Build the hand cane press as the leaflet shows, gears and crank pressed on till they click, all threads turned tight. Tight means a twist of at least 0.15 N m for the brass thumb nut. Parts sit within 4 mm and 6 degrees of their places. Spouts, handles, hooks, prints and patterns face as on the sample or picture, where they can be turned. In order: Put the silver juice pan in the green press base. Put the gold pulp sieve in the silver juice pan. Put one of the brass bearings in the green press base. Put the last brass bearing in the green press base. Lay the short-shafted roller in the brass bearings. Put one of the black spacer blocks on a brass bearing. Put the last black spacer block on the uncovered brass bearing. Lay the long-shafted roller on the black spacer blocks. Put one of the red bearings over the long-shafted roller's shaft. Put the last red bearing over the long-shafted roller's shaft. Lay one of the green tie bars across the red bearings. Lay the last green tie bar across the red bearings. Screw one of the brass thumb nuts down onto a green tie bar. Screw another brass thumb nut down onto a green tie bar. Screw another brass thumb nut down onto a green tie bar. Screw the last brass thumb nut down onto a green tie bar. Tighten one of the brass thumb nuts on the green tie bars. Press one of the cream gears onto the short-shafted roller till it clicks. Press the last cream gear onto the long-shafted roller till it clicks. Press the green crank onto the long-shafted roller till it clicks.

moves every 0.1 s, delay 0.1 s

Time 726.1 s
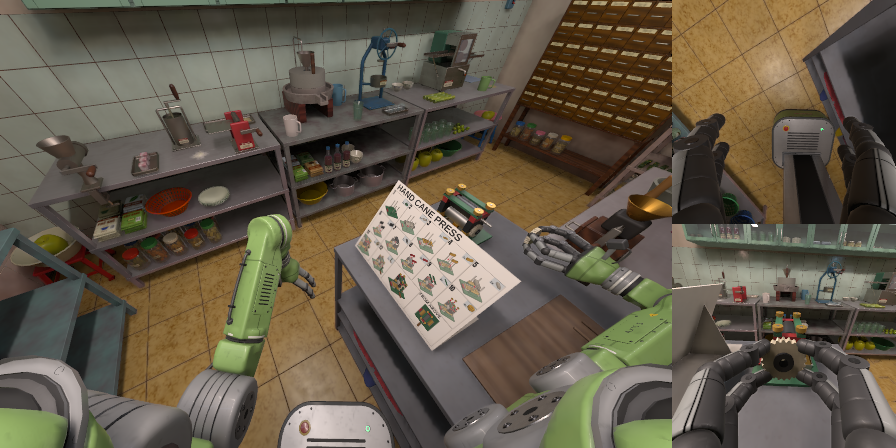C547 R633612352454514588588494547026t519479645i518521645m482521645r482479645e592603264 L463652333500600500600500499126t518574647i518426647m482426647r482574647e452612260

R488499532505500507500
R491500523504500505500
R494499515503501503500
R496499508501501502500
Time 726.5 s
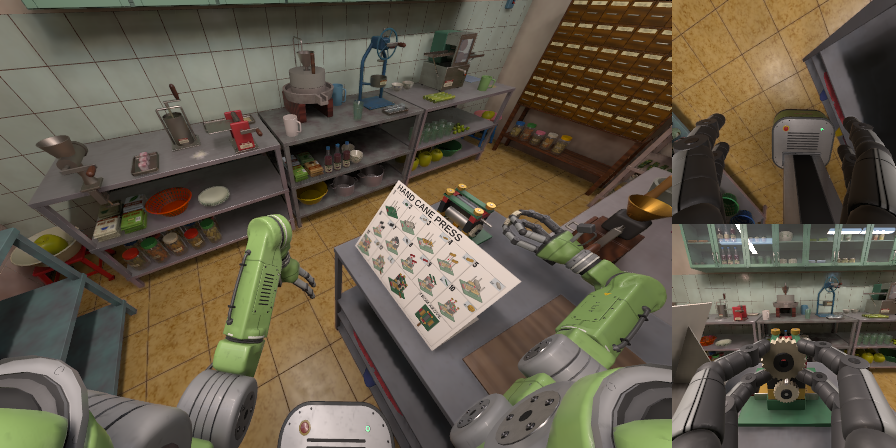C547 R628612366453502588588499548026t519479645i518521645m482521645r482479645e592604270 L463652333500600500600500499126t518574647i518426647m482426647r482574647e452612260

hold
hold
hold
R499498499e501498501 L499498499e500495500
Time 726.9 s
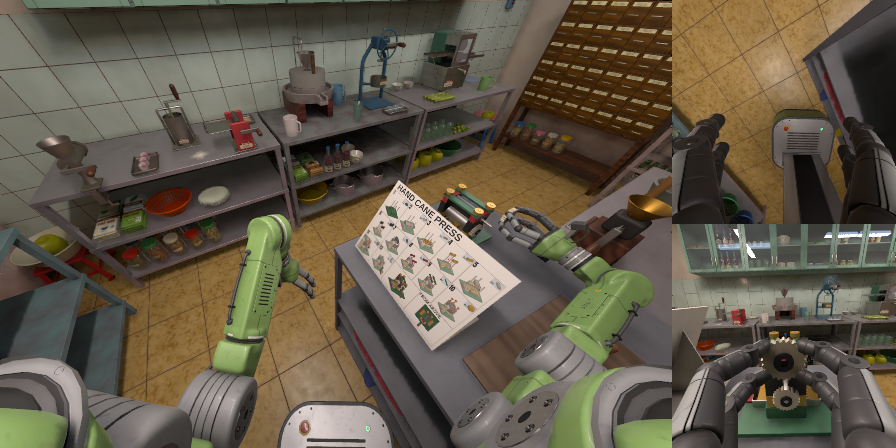C547 R627612369453500588588501547026t519479645i518521645m482521645r482479645e592605271 L463652333500600500600500499126t518574647i518426647m482426647r482574647e452612260

R499495499e501495501 L499496499e500493500
R499492499e501493501 L499494499e500493500
hold
hold
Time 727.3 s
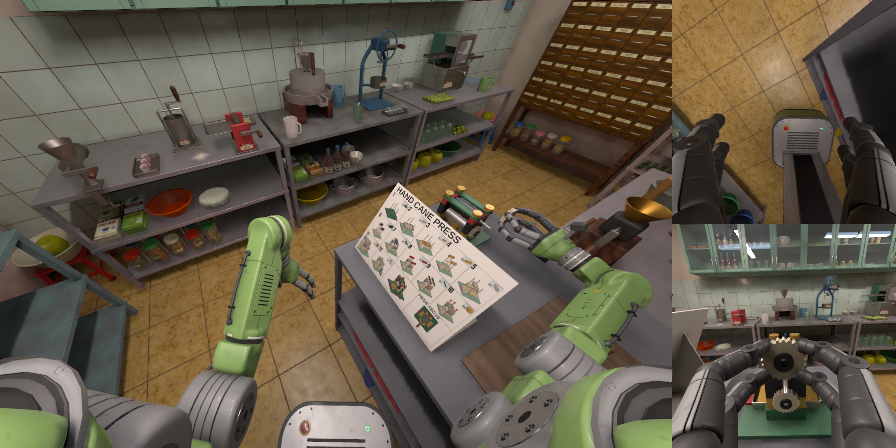C547 R627612369453500588588501547026t519479645i518521645m482521645r482479645e592605271 L463652333500600500600500499126t518574647i518426647m482426647r482574647e452612260

hold
Ri501465482m501465482r501536481
hold
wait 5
R499503499
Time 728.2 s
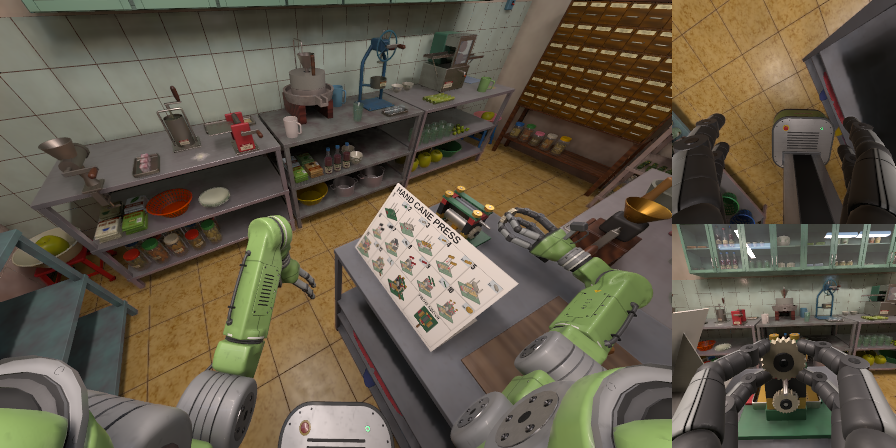C547 R627612369453500588588501547026t519479645i518521645m482521645r482479645e592605271 L463652333500600500600500499126t518574647i518426647m482426647r482574647e452612260

R499508499501500500500i501465482m501465482r501536481
R499516499i501465482m501465482r501536481
R499522500501500499500i501465482m501465482r501536481
R499525500i501465482m501465482r501536481
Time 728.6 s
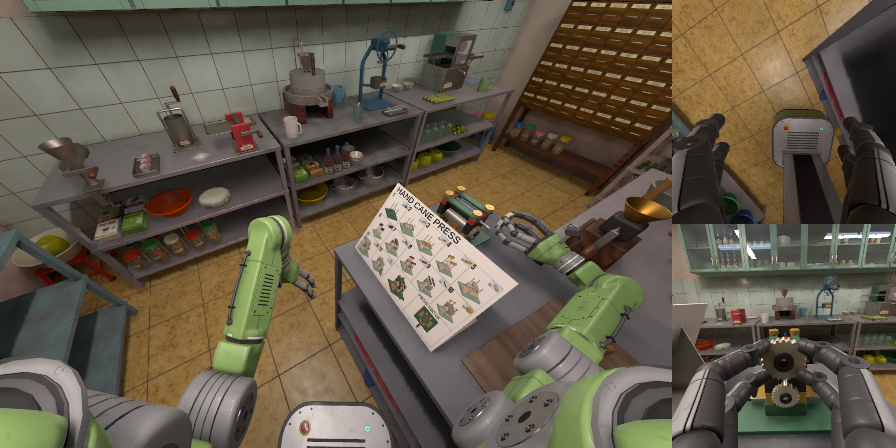C547 R627618369453499588588500547026t519479645i518521645m482521645r482479645e593607272 L463652333500600500600500499126t518574647i518426647m482426647r482574647e452612260

R499525500i501465482m501465482r501536481
R498523500i501465482m501465482r501536481
R497518501500500499500i501465482m501465482r501536481
R497511503i501465482m501465482r501536481
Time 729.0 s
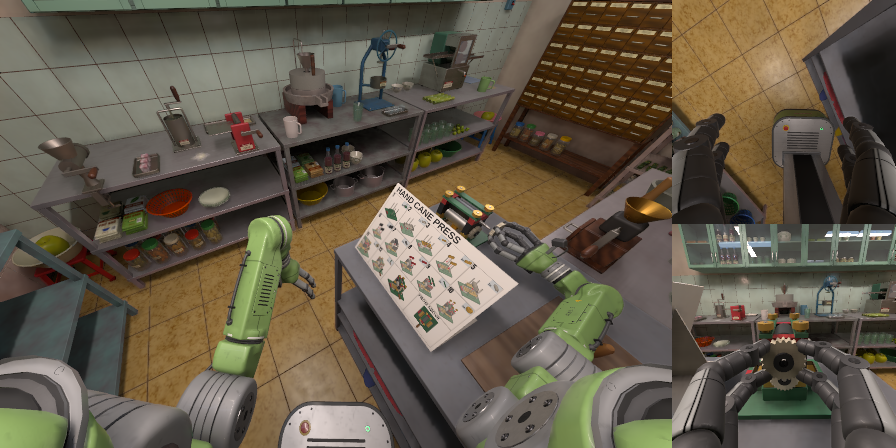C547 R627628369453499588588499547026t519479645i518521645m482521645r482479645e594610273 L463652333500600500600500499126t518574647i518426647m482426647r482574647e452612260

R496504505i501465482m501465482r501536481
R495500505i501465482m501465482r501536481e498506502 Le500499501
R495499505i501465482m501465482r501536481
R496498505i501465482m501465482r501536481
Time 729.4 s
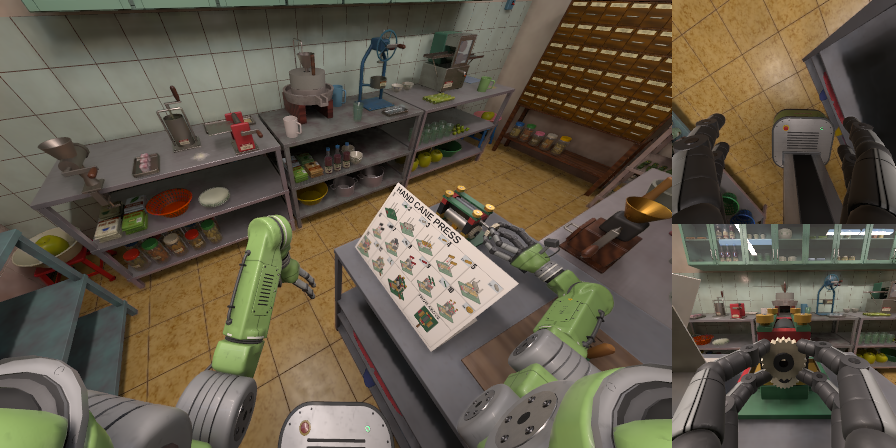C547 R626631372453500588588499547026t519479645i518521645m482521645r482479645e594611274 L463652333500600500600500499126t518574647i518426647m482426647r482574647e452611260

R497497505i502465482m502465482r501536481
R497499503i502465482m502465482r502536481
R497499502i502465482m502465482r502536481
R498499501i502465482m502465482r502536481
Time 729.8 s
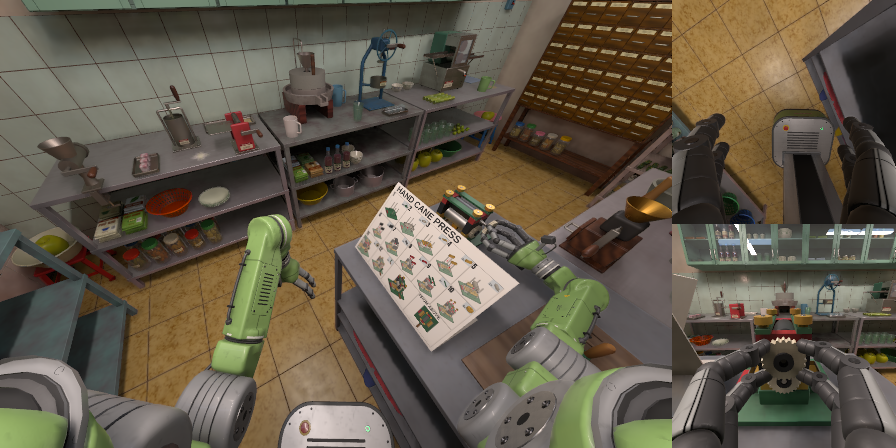C547 R625630374453500588588499547026t519479645i518521645m482521645r482479645e593611275 L463652333500600500600500499126t518574647i518426647m482426647r482574647e452611260

Ri502465482m502465482r502536481
Ri502465482m502465482r502536481
Ri502465482m502465482r502536481
Ri502465483m502465482r502536481
R498499501i502465483m502465482r502536481
R496499503i502465482m502465482r502536481
R495498505i502465482m502465482r502536481
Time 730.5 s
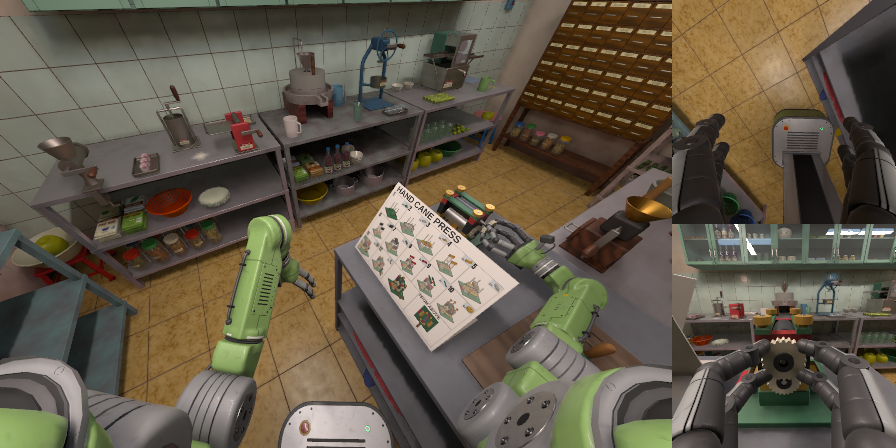C547 R624630375453500588588499547026t519479645i518521645m482521645r482479645e593611275 L463652333500600500600500499126t518574647i518426647m482426647r482574647e452611260

R495498506i502465482m502465482r502536481
R496498506i502465482m502465482r502536481
R496499506i502465482m502465482r502536481
R496499505i502465482m502465482r502536481
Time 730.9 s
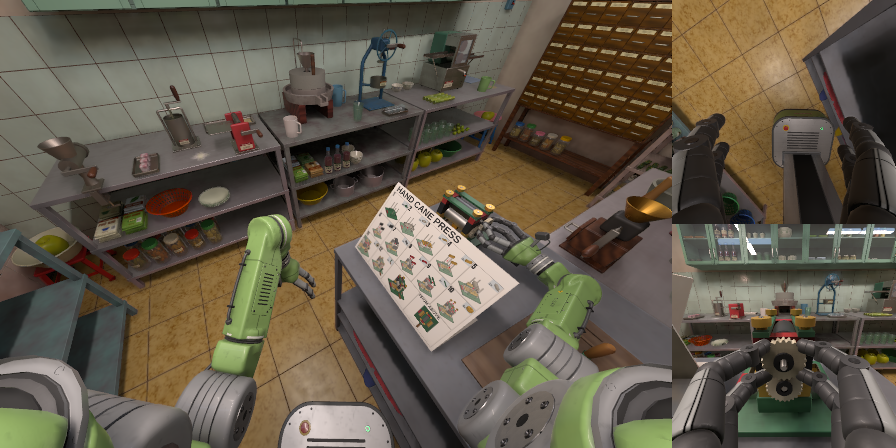C547 R623630377453500588588499547026t519479645i518521645m482521645r482479645e593611277 L463652333500600500600500499126t518574647i518426647m482426647r482574647e452611260

R496498504i502465482m502465482r502536481
Ri502465482m502465482r502536481
Ri502465482m502465482r502536481
Ri502465482m502465482r502536481
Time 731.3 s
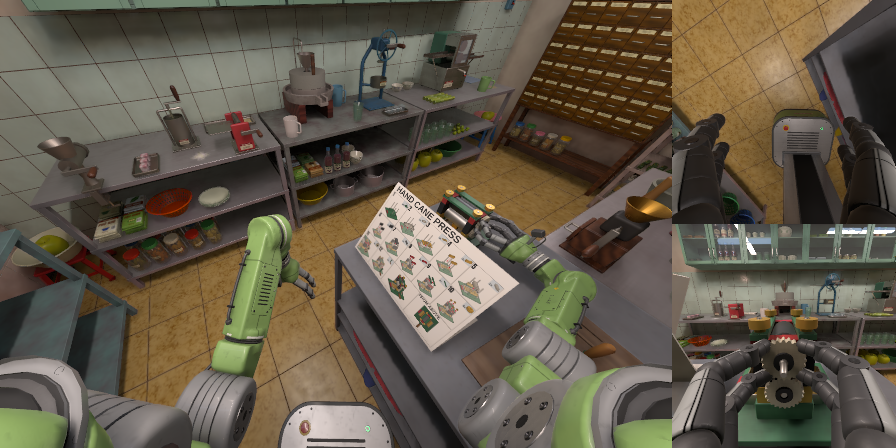C547 R622630379453500588588499547026t519479645i518521645m482521645r482479645e593611278 L463652333500600500600500499126t518574647i518426647m482426647r482574647e452611260

Ri502465482m502465482r502536481
R499499499501500500500t499519492i502473488m502473488r502528487
Rt500507498i501490497m501490497r501510497
Rt500499500i500500501m500501500r500500501
Rt500499500i500501500r500499500
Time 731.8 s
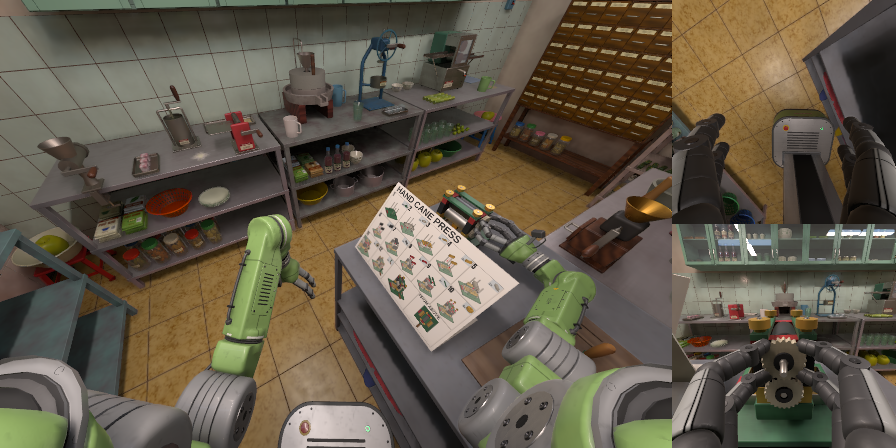C547 R622630379453499588588499547029t520478646i518522646m482522646r482478645e593611278 L463652333500600500600500499126t518574647i518426647m482426647r482574647e452611260

Rt500499500i500501500m500501500r500499500
Rt500499500i500501500m500501500r500499500
Rt499495500i500505500m500506500r500495500
Rt499490500i500510500m500510500r500490500
Rt499491500i500511500m500512500r500489500
Rt499496501i500506501m500506501r500495501
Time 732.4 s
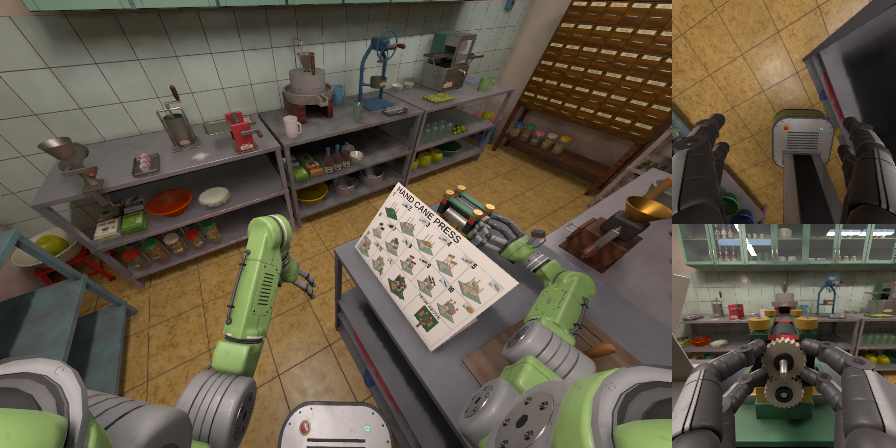C547 R622630379453499588588499547038t519473646i518526646m482526646r482474646e593611278 L463652333500600500600500499126t518574647i518426647m482426647r482574647e452611260

Ri500504501m500501501
R499499498
R500498497
R501498495i500500499
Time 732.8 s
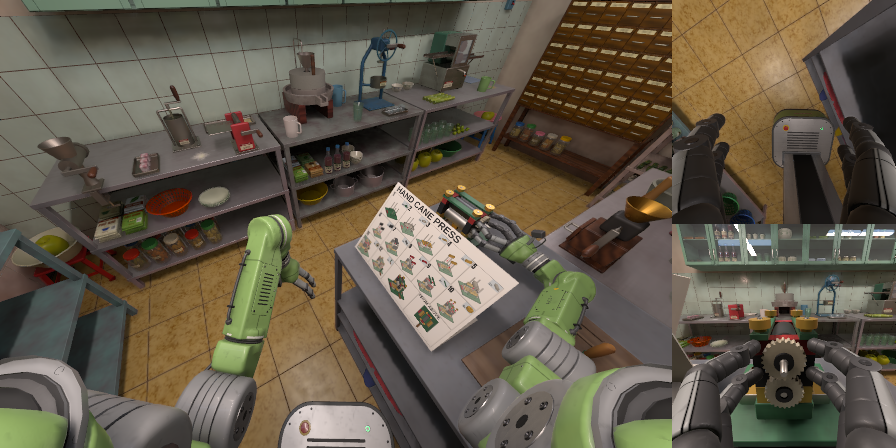C547 R622630379453499588588499547051t518467647i518534647m482534647r482466647e593611278 L463652333500600500600500499126t518574647i518426647m482426647r482574647e452611260

R502499494i500498500
R501499494500500501500
R501499494i500499500
R501499495
